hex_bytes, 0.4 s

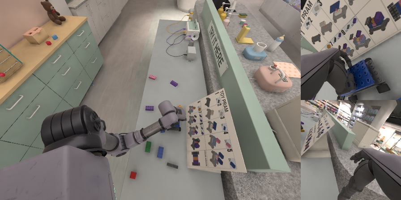R 345 579 -256, 1 96 26, 76 -18 63, 96, tips 15 -12 123, 26 105 124, 5 106 125, -16 106 122, -40 102 103. L 182 715 300, -4 99 14, -100 -3 -8, 8, tips 15 -31 105, 23 -64 108, 5 -44 72, -11 -40 64, -27 -37 58. Base. Head 68 57. Camera 770, 0 84 54, 100 0 0

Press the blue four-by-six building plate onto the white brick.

80080080080080080000080080080080080080080080080080080080080080080080880B820800800800E31800800800800800800800800800800800800800800800800800800800800
